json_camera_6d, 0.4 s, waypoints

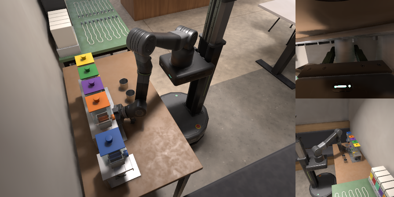R -252 113 1058, -94 26 23, 5 75 -66, 55. Base. Camera 912, -1 -65 -76
{"arm": {"position": [-0.252, 0.113, 1.058], "rotation": [0.348, 0.605, 0.716, 0.048, 0.751, -0.658], "gripper": 0.055}, "base": [0.000, 0.000, 0.000]}

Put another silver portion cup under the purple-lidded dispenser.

{"arm": {"position": [-0.252, 0.114, 1.058], "rotation": [0.351, 0.603, 0.716, 0.048, 0.752, -0.658], "gripper": 0.076}, "base": [0.000, 0.000, 0.000]}
